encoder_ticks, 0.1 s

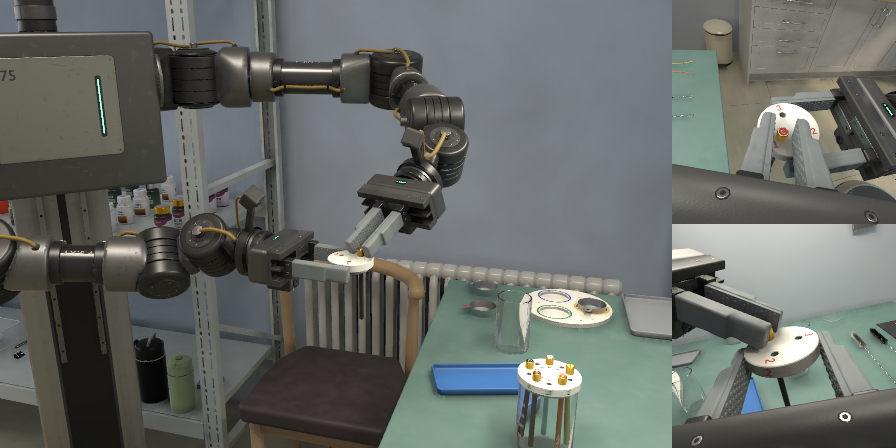R joints 52 -17 -84 65 26 -29 -137, 599 310 1065, 74 67 -3, 67 -74 3, 59. L joints 89 66 -102 90 -21 38 68, 600 330 1091, 34 -83 -43, -92 -38 0, 17. Torso joints 800. Camera 1279 -42 1349, -86 42 -28, 45 89 -2
2642,1857,1088,2792,2340,1714,485,59,3063,2802,889,3077,1808,2481,2816,17,800

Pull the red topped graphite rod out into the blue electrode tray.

2642,1857,1088,2792,2341,1714,485,49,3063,2802,888,3077,1807,2481,2816,0,800
